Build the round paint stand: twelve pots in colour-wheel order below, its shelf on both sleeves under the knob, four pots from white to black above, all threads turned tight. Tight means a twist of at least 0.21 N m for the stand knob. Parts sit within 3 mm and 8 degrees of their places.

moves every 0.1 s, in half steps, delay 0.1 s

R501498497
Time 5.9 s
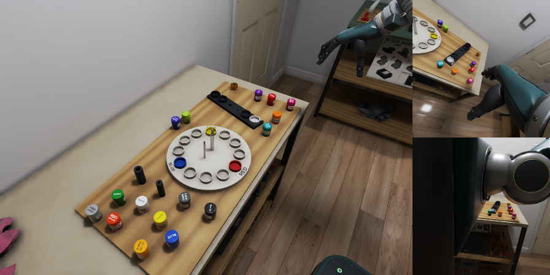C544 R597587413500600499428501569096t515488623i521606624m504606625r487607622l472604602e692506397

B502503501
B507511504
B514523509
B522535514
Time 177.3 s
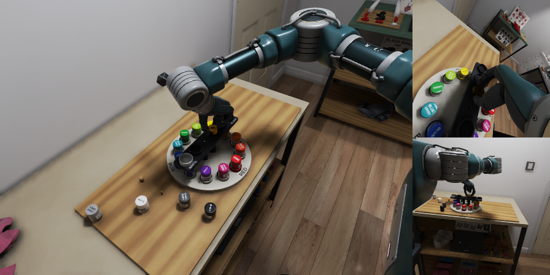C544 R502617380500600500562500579029t515525624i524568626m507569625r490543556l478542551e560553391

R500496497500412500500r500498506l501498505
R501498498500390500500m500504500r500499504l500499504e567474527
R502498497500384500500r500501505l500499503
R502496497500384500500r500500505l500500502e594484527
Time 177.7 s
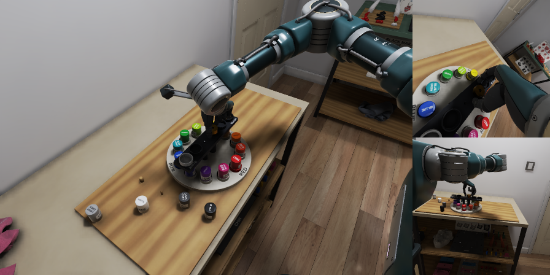C544 R502617380500600500502500600042t515519624i524575626m507575625r490541561l478540555e573547396

R501498496500382500500
R501500498500382500500r500499503l501500502e610496519
R501500498500384500500
R501498498502394501500l501500502
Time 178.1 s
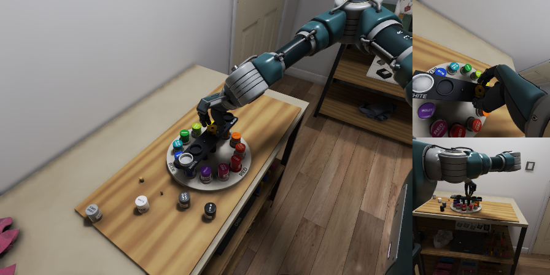C544 R502616380501600500428501569042t515518624i524575626m507575625r490540566l478540557e594546400

R501498498499408502500
R500498500497418500500l500500502e541488498
R498498499497424500500
R497498500500428500500
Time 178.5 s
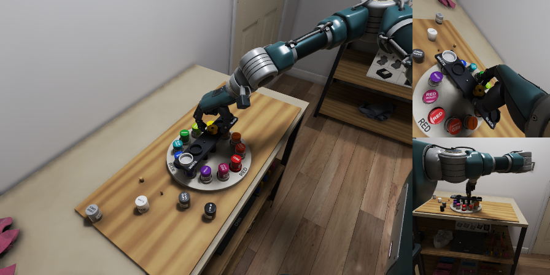C544 R502617380501600500401501511042t515518624i524575626m507575625r490540566l479539559e603545400

R500498500500430500500
R500500500500430500500e495532504
R501500498500424500500
R502500497500418500500
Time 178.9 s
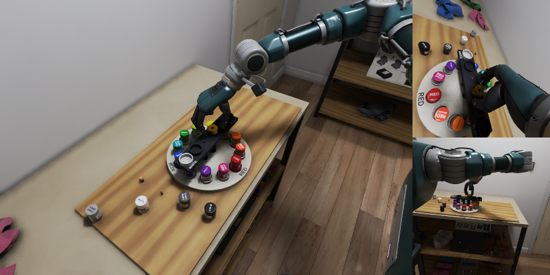C544 R502616380501600500408501462042t515518624i524575626m507575625r490540566l478539560e601549401

R499498494499408502500
R498498496500396500500
R500500497500386500500e407518492
R500498497500382500500
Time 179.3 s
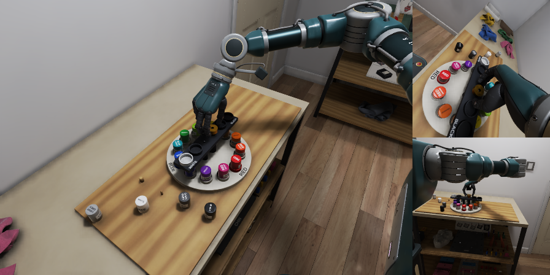C544 R502616380500600500452501412042t515518624i524575626m507575625r490540566l478539560e587555400

R500498497500382500500
R501498496501382498500e389502469
R501500496502382497500
R500498497504382498500e412490461
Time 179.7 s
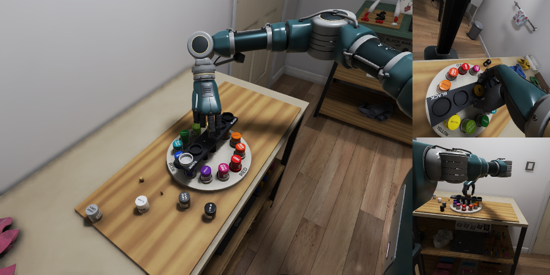C544 R501616380500600499533499406042t515518624i524575626m507575625r490540566l478539560e567556394

R500500497503382500500
R501500498503382500500
R501504498504396498500
R501502498504424498500
